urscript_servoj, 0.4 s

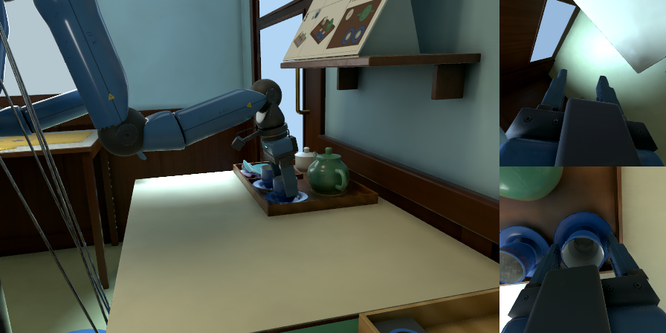R joints 16 8 97 -2 -94 12, 512 -345 808, 19 -9 -98, -46 -89 0, 76. L joints -11 -22 128 -6 -73 -79, 412 176 844, 55 0 -83, -83 0 -55, 50. Torso joints 666. Base. Camera -141 -984 1088, 63 74 -24, 76 -65 -3
servoj([0.2707, 0.1449, 1.7013, -0.0395, -1.6391, 0.2008]) # right
rq_move(49) # right
servoj([-0.1912, -0.3873, 2.2327, -0.1129, -1.2719, -1.3735]) # left
rq_move(119) # left
set_torso([0.666])
set_base([0.000, 0.000, 0.0000])

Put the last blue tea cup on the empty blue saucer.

servoj([0.2683, 0.1431, 1.7860, -0.0404, -1.7218, 0.1998]) # right
set_base([0.000, 0.000, 0.0003])
